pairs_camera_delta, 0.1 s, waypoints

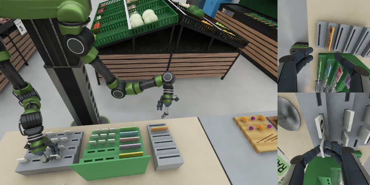R -462 346 712, 22 76 61, -8 -61 79, 3, tips 0 -12 145, 12 9 146, -12 9 147. L 152 132 872, -20 80 57, 15 60 -79, 56, tips 0 37 145, 12 -36 147, -12 -35 146. Base. Camera 1730, 5 -69 -72

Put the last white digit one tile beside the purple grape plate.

R: position x=+32 y=-29 z=-26 grip=-2 thumb thumb_x=+0 thumb_y=+8 thumb_z=-3 index index_x=+0 index_y=-5 index_z=-2 middle middle_x=+0 middle_y=-6 middle_z=-3 | L: position x=+0 y=+0 z=+0 grip=-1 thumb thumb_x=+0 thumb_y=+0 thumb_z=+0 index index_x=+0 index_y=+0 index_z=+0 middle middle_x=+0 middle_y=+0 middle_z=+0 | base forward=+0 left=+0 turn_left=+0.0
